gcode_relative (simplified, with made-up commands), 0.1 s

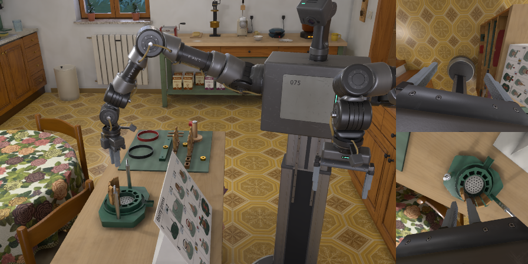R 314 -714 195, 0 0 -100, 52 86 0, 22. L 539 108 379, 0 0 -100, 0 -100 0, 110. Base. Camera 1434 46 932, -85 -31 -42, -33 94 -2

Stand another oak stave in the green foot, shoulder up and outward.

T1 G91 G1 X-11.1 Y3.5 Z0.9 A-0.1 B-0.1 C-3.3 S22.0
